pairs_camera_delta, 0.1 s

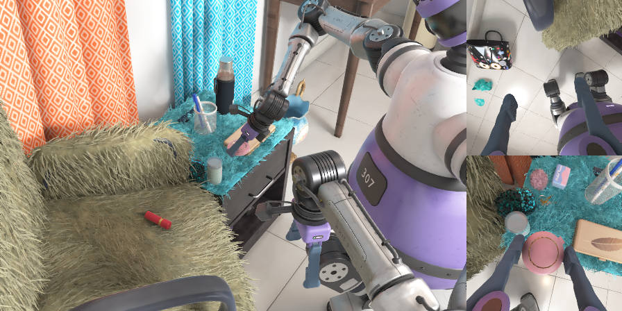R 16 -32 1533, -46 52 72, 52 -50 69, 68. L 132 193 933, -4 78 62, -19 -61 77, 100. Camera 1054, 4 -78 -62

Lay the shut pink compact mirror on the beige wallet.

R: position x=+14 y=-34 z=+50 rotation rx=+0.5 ry=+4.8 rz=+3.3 grip=-10 | L: position x=+0 y=+0 z=+0
